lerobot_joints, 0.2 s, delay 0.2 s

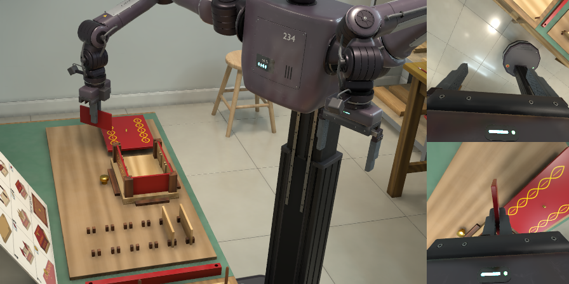R joints 76 100 -98 99 -69 -1 -19, 307 -551 137, 0 -1 -100, -95 -30 0, 5. L joints 6 136 6 122 -72 44 129, 361 362 425, 0 0 -100, 0 -100 0, 110. Torso joints 840. Base. Camera 1466 938 1103, -67 -57 -48, -67 74 6
{"right_j1.pos": 76.4, "right_j2.pos": 99.7, "right_j3.pos": -97.7, "right_j4.pos": 98.5, "right_j5.pos": -68.5, "right_j6.pos": -1.3, "right_j7.pos": -19.2, "right_grip.pos": 5, "left_j1.pos": 6.2, "left_j2.pos": 135.9, "left_j3.pos": 5.5, "left_j4.pos": 121.6, "left_j5.pos": -71.5, "left_j6.pos": 44.5, "left_j7.pos": 128.9, "left_grip.pos": 100, "t1.pos": 840.2, "forward.pos": 0.0, "left.pos": 0.0, "turn_left.pos": 0.0}

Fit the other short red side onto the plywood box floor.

{"right_j1.pos": 72.1, "right_j2.pos": 104.2, "right_j3.pos": -96.4, "right_j4.pos": 120.5, "right_j5.pos": -67.0, "right_j6.pos": -8.2, "right_j7.pos": -34.2, "right_grip.pos": 0, "left_j1.pos": 6.2, "left_j2.pos": 135.9, "left_j3.pos": 5.6, "left_j4.pos": 121.6, "left_j5.pos": -71.5, "left_j6.pos": 44.4, "left_j7.pos": 128.9, "left_grip.pos": 100, "t1.pos": 840.2, "forward.pos": 0.0, "left.pos": 0.0, "turn_left.pos": 0.0}
